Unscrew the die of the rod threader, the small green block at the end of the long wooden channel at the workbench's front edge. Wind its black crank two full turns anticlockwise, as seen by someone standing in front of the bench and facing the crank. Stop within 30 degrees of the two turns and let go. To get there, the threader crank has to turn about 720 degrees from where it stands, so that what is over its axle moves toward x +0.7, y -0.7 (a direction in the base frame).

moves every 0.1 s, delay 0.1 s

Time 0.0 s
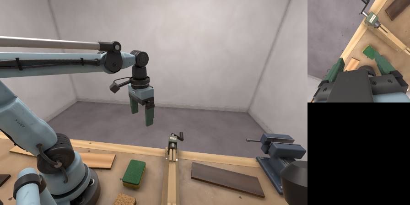C527 R491573361500600500561500421094

hold
R507500503500497500500
R517500507500492500500
R530501512500486500500
R541503516500481500500
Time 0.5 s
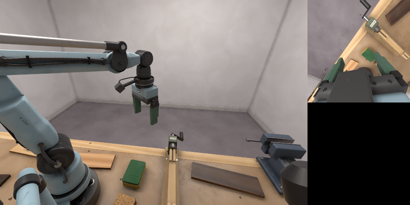C527 R496573363500600500567500426094

R549505519500479500500
R553508521500477500500
R555512522500476499500
R554518522500476499500
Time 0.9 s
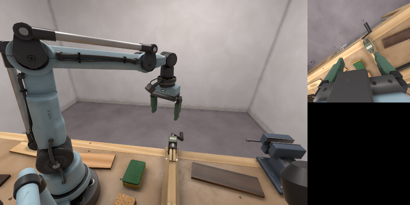C527 R517576372499600500587501451094

R547524519500478499500
R537528515500481500500
R524527510501485500500
R512522505501490499500
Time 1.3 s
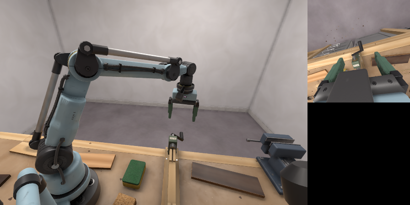C527 R535586379499600499598501480094

R504515502500495499500
R501508501
hold
hold
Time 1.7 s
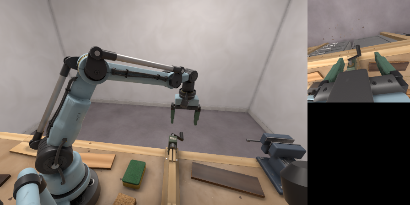C527 R537592380500600500599500487094

R500500500
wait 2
R499512500500500500460
R498524500500500500460
R498532500501500500460
R499535500
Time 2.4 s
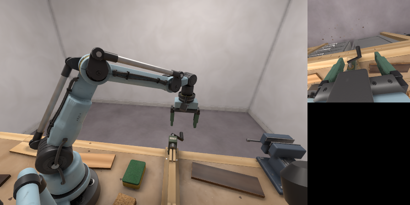C527 R537597380500600500599500487094

R500534500500500500500
R500530500500500500460
R500522500500500500466
R500514500
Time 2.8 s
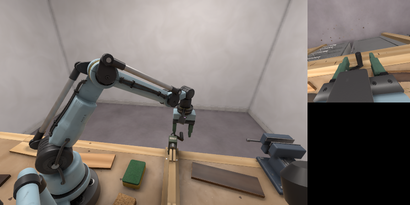C527 R536611380500600501599500487056

R500506500
R500502500
hold
hold
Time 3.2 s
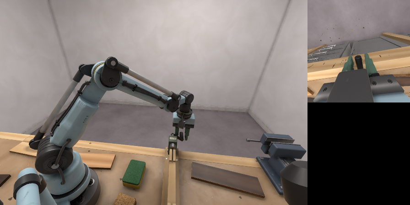C527 R536615380500600500599500487036

R500499500500500500478
hold
R500500500
hold
hold
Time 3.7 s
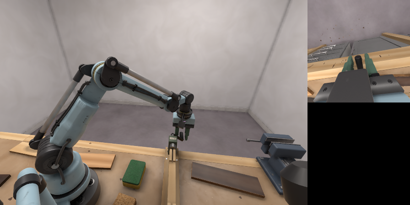C527 R536615380500600500599500487024

hold
R499501500
R497505500
R494510501500500500496
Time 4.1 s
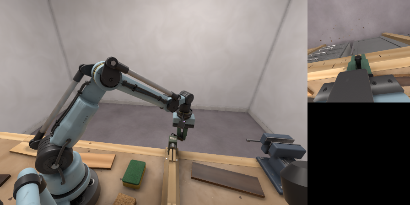C527 R536615380500600501599500487017

R488514502500500500505
R483515502
R478512503
R475507503
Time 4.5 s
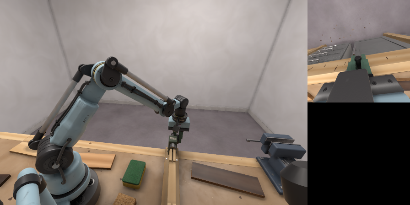C527 R529621381500600501599500487018

R473501504
R474495504
R476489504
R479484503
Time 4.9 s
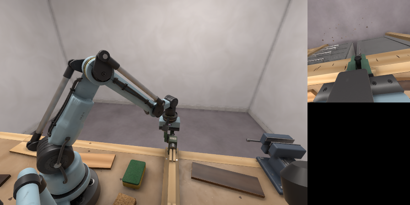C527 R520620383500600500599500487017

R483479502
R487476502
R494473501
R499469500
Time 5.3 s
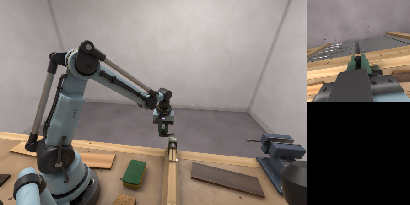C527 R513611383500600501599500487018

R506468499
R510470499
R515475498
R519478497
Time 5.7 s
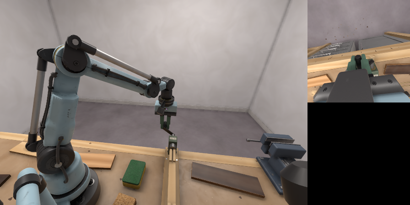C527 R517599383500600501599500487018

R524485497
R526491496
R528499496
R528506496
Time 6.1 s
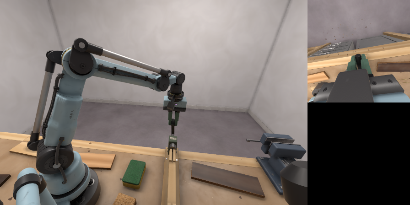C527 R526594382499600501599501487018

R526512496
R521517497
R516523498
R512527498
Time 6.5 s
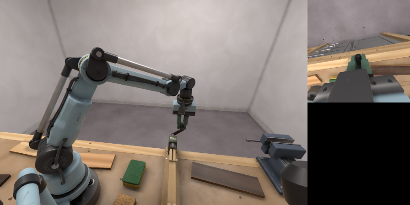C527 R536600380499600501599501487018

R505529499
R500531500
R493531501
R488529502
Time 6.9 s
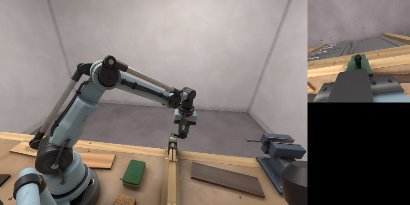C527 R537612380499600501599501487018

R484523503
R481518503
R477512504
R474506504
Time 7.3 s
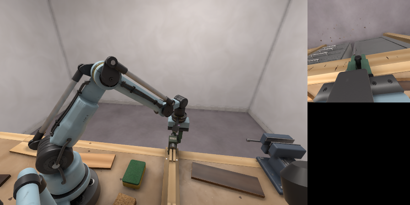C527 R529621381500600501599500487018

R472500504
R473493504
R476487503
R480483503
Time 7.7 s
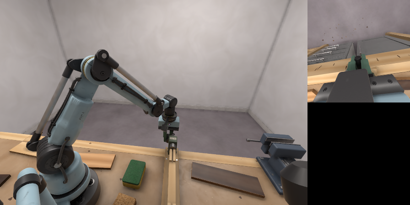C527 R519620383500600500599500487018

R484478502
R489474502
R495471501
R501468500
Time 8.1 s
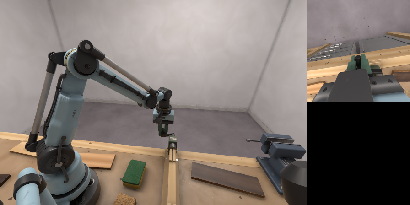C527 R513610383500600501599500487018

R508469499
R513471498
R518477498
R521483497
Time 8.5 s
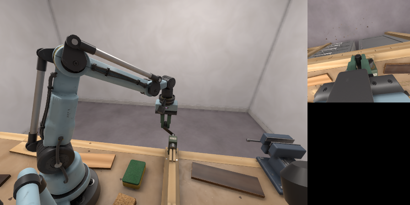C527 R517598383500600501599500487018

R525489497
R528496496
R528503496
R526509496
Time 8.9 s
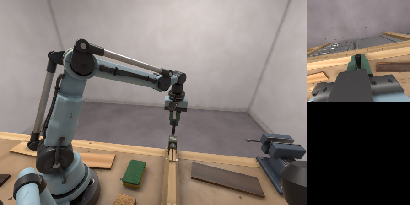C527 R527594382499600501599501487018

R523514497
R519518497
R515524498
R510528499
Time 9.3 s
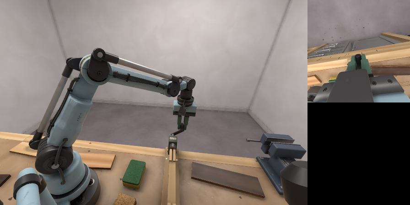C527 R537601380500600501599500487017

R503529500
R498527500
R496521500
R496514500
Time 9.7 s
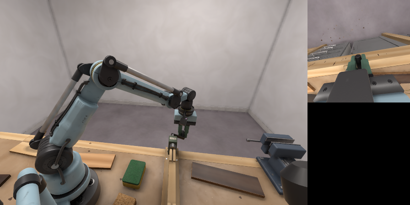C527 R537612380499600501599501487018

R498507500
hold
R501502500
hold
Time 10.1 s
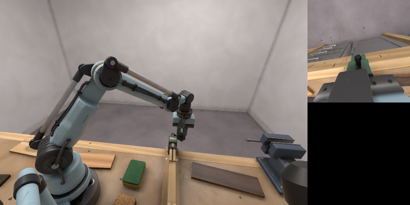C527 R536615380499600501599501487017

hold
R501501500499500499540
R501500500499500499540
R501500500500500499540
R501498500500500500540
